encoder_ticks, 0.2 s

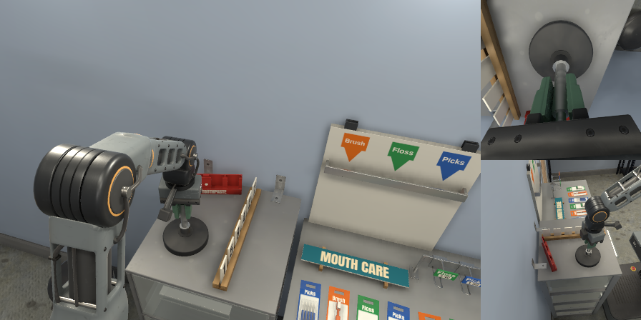R joints 0 13 114 0 53 169, 457 3 112, 0 0 -100, -20 98 0, 17. Torso joints 494. Camera -120 -255 805, 75 15 -64, 22 -97 3
2043,2198,3345,2047,2647,3973,17,494

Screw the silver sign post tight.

2039,2199,3343,2041,2651,3980,32,494
